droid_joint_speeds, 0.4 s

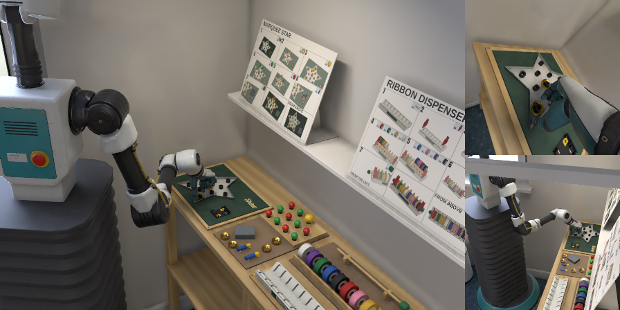R joints 0 16 91 1 -57 24, 446 -362 36, -1 -1 -100, 94 -33 0, 26, tips 15 18 125, 15 73 125, 7 43 74, -10 40 66, -21 39 59. Torso joints 447. Base. Camera -1243 -598 1160, 87 6 -49, 8 -100 1

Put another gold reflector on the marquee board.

[-0.10, 0.16, 0.27, 0.01, -0.22, 0.26, 0.73, 0.002, 0.006, 0.000, 0.003, 0.004, 0.000, 0.000, 0.000, 0.000, 0.000, 0.000, 0.000, 0.000, 0.000, 0.000, 0.000, 0.000, 0.000, 0.000]
